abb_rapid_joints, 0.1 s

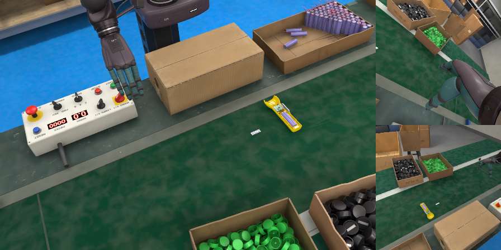R joints 56 35 31 74 4 43 -37, 594 -299 298, 0 0 -100, 100 0 0, 96, tips 15 -12 123, 21 106 124, 4 106 125, -13 107 122, -28 104 102. Torso joints 650. Camera 1391 -418 971, -63 21 -75, 42 90 -10
MoveAbsJ [56.1,35.3,31.1,74.0,3.9,43.3,-36.9], vmax, fine, tool0;
g_MoveTo 96.0;
Set_thumb [14.9,-12.0,123.1];
Set_index [21.1,105.6,124.3];
Set_middle [3.9,106.3,125.3];
Set_ring [-12.6,106.7,121.6];
Set_little [-28.2,104.3,102.2];
Set_torso [649.9];

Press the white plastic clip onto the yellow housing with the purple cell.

MoveAbsJ [56.1,35.5,31.1,73.9,3.8,43.2,-37.0], vmax, fine, tool0;
